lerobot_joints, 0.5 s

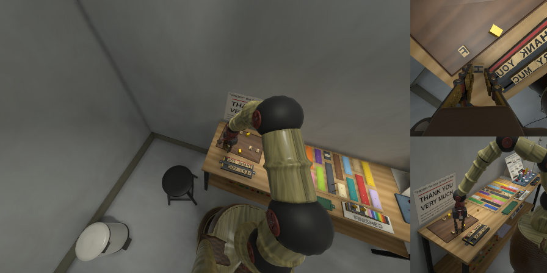R joints -20 19 40 91 0 28 66, 535 181 81, 2 0 -100, -72 -69 -2, 25. Torso joints 261. Base. Camera 46 213 959, 53 14 -84, 26 -96 0
{"j1.pos": -19.6, "j2.pos": 19.2, "j3.pos": 40.2, "j4.pos": 91.3, "j5.pos": -0.1, "j6.pos": 28.0, "j7.pos": 66.0, "grip.pos": 19, "t1.pos": 261.3, "forward.pos": 0.0, "left.pos": 0.0, "turn_left.pos": 0.0}

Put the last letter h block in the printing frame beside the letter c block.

{"j1.pos": -22.9, "j2.pos": 10.2, "j3.pos": 45.2, "j4.pos": 103.6, "j5.pos": -0.7, "j6.pos": 20.4, "j7.pos": 114.7, "grip.pos": 12, "t1.pos": 261.3, "forward.pos": 0.2, "left.pos": 0.1, "turn_left.pos": 0.0}
